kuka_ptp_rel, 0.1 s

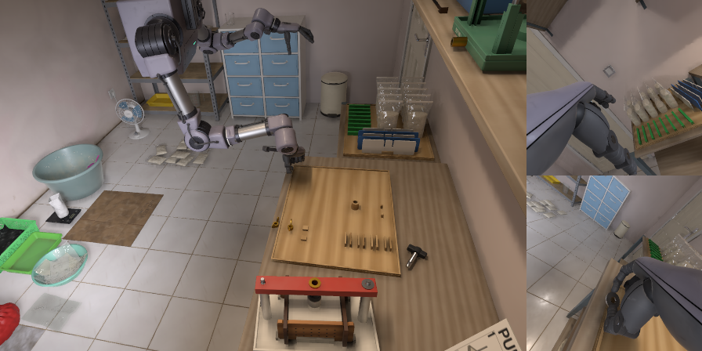R joints 6 -1 95 34 -90 -72, 432 -166 37, 0 -1 -100, 25 97 -1, 12, tips 15 26 109, 22 63 110, 5 44 65, -12 42 57, -28 39 52. L joints -8 51 132 19 -57 39, 499 381 348, 43 0 -90, -90 0 -43, 96, tips 15 12 123, 26 -105 124, 5 -106 125, -16 -106 122, -40 -102 103. Torso joints 558. Base. Camera 442 -1296 872, -9 79 -61, 100 4 -8

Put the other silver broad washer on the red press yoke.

R: PTP_REL {A1 -0.84, A2 3.57, A3 1.42, A4 2.04, A5 3.30, A6 6.31}
R: GRIP(0.0)
L: PTP_REL {A1 -0.03, A2 0.13, A3 -0.03, A4 0.01, A5 0.08, A6 0.09}
